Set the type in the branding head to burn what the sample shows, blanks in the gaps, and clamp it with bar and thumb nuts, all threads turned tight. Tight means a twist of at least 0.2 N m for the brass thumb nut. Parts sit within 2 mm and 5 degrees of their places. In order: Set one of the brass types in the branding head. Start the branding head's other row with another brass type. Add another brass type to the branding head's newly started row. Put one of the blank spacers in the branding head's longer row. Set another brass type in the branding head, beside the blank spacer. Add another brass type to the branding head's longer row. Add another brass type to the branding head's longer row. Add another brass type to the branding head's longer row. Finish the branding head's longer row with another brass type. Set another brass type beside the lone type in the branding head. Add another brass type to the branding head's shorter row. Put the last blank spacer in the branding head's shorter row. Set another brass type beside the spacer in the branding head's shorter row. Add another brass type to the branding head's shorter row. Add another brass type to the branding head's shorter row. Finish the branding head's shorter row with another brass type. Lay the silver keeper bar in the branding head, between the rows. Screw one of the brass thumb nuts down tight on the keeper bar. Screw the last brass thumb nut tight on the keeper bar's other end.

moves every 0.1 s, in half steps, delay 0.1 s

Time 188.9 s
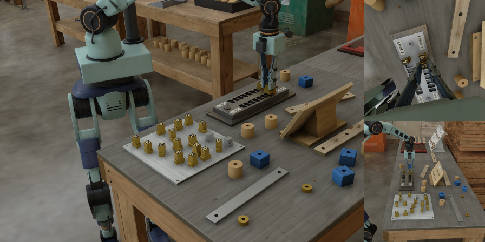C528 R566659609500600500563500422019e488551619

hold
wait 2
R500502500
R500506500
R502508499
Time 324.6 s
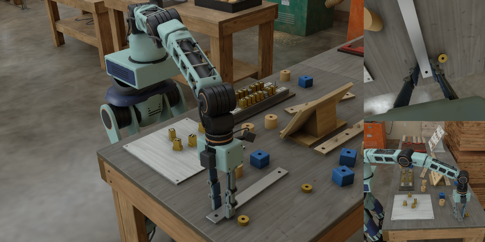C528 R512673459502600494566494425033e483585545

hold
hold
R498500501
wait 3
R500494500
R500484500
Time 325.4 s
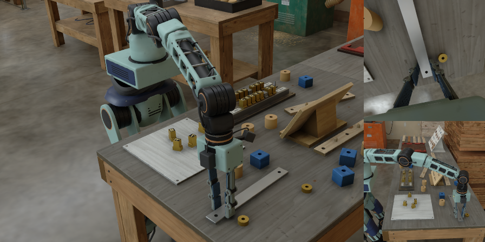C528 R512673460502600494566494425033e482585545

R500470500
R500456500
R500432500
R501410502
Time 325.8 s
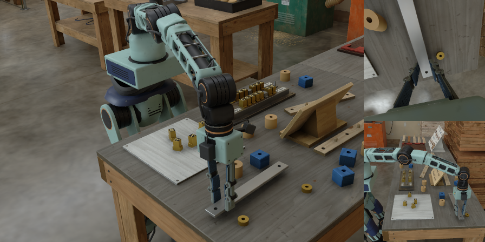C528 R512665459501600494567495426033e482581545

R501396504
R502392508
R504396528
R508406552
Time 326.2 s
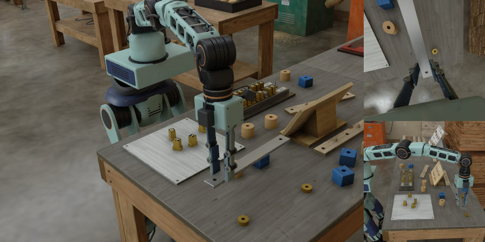C528 R512643460502600494567494426033e482573547

R511430578
R514458596504502499500
R515480606
R516492612
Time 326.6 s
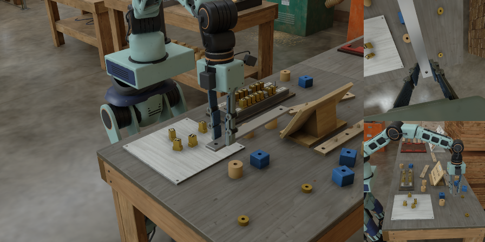C528 R515630478501600493566494425033e479547559

R516498612504500501500
R516498610
R516498610506502500500
R516498612
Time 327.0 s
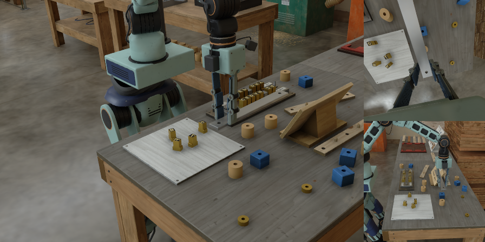C528 R518630502500600494565495424033e477530575

R518498611
R518498609504500501500
R516500612
R516500612504502501500
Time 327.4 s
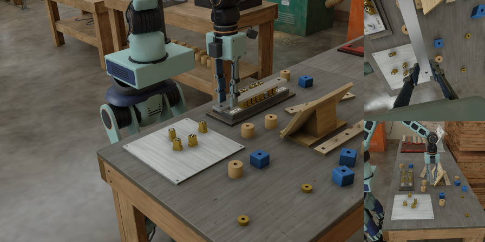C528 R522630526500600495565496424033e476520589

R516498610
R518498609504500501500
R518498611504500501500
R518498611
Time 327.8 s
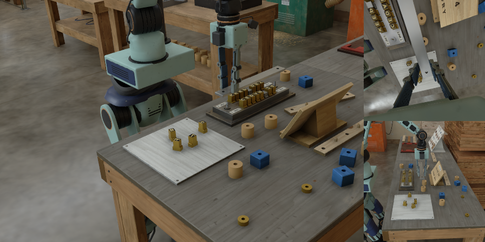C528 R526630550499600496564498423033e474514603

R516498610504502501500
R516500610
R518512609506500498500
R516526602
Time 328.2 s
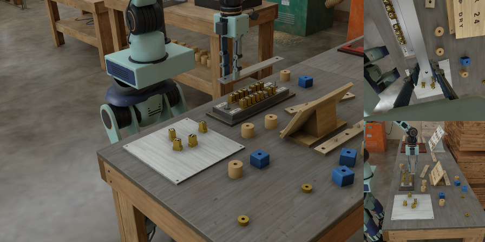C528 R530631574498600497563499422033e472510615

R512554582504500499500
R509576556
R506578529
R503564510
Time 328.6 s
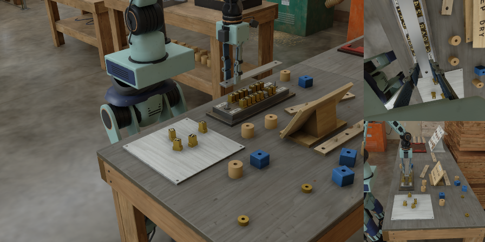C528 R532644590497600498563500422033e475511615

R501548502
R502538499
R500528500
R498522501
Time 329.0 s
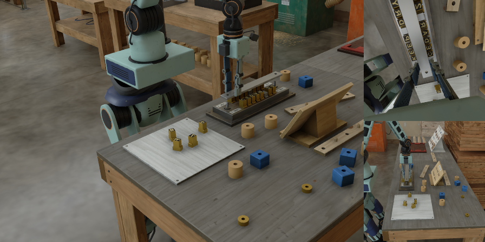C528 R532654590498600498563500422033e483514608

R498512501
R500504500
R502500499
hold
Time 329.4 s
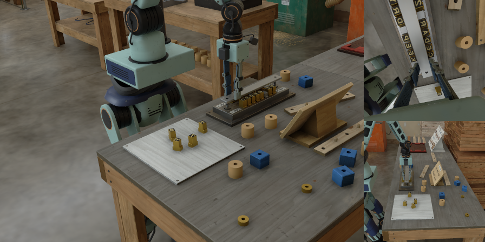C528 R532657590498600498563500422033e485515606

hold
hold
hold
R499500502499500496500
R497502503
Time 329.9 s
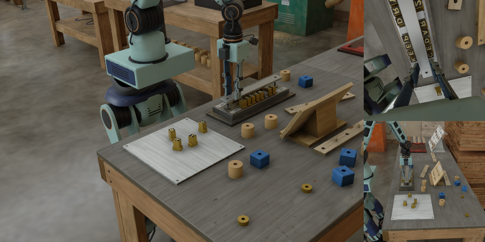C528 R532657590498600498563499422033e485515606

R497506503499500496500
R498510501
R500510500
R502510501
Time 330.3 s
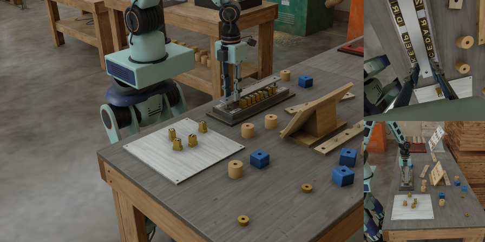C528 R532659590500600497563498422033e485515607

R501510502
R500510500
R500510500
R500508500
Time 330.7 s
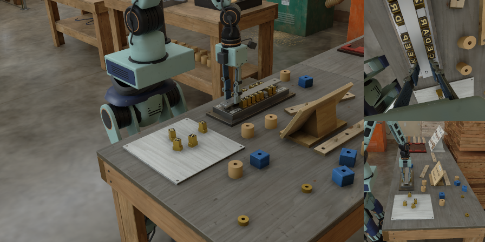C528 R532661591500600497563498422033e487516605

R500508500
R500506500
R500506500
R501504502
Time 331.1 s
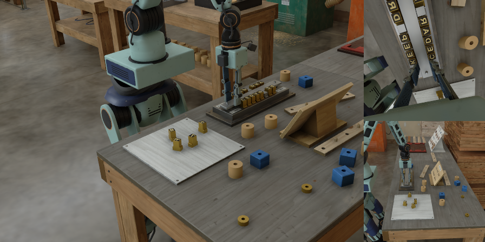C528 R532663590500600497563498422033e489517604

R501502502
hold
hold
R500500500500500500510
R500500500500500500508
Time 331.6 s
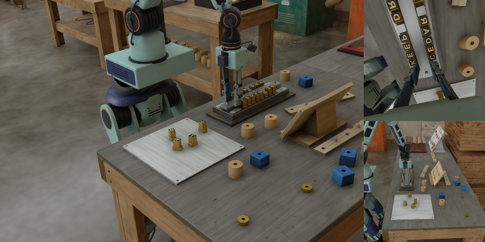C528 R532663591500600497563497422033e490518604

hold
hold
hold
hold
